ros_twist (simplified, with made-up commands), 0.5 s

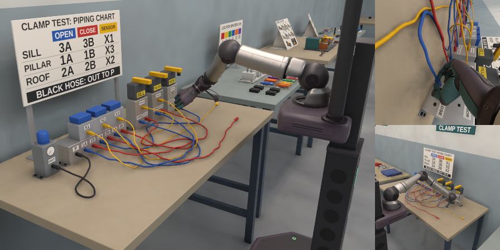R 732 -87 28, 72 -7 -69, 1 99 -10, 3, tips 18 33 107, 18 58 108, 6 46 62, -10 43 56, -22 42 51. Base. Camera -214 1517 671, 45 -82 -37, -87 -49 2

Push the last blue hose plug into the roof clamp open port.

twist: {linear: {x: 0.022, y: 0.000, z: -0.001}, angular: {x: -0.01, y: 0.11, z: 0.05}}
gripper: {position: 0.000}
thumb: {thumb_x: 0.000, thumb_y: 0.000, thumb_z: 0.000}
index: {index_x: 0.000, index_y: 0.000, index_z: 0.000}
middle: {middle_x: 0.000, middle_y: 0.000, middle_z: 0.000}
ring: {ring_x: 0.000, ring_y: 0.000, ring_z: 0.000}
little: {little_x: 0.000, little_y: 0.000, little_z: 0.000}
cmd_vel: {linear: {x: 0.000, y: 0.000}, angular: {z: 0.000}}
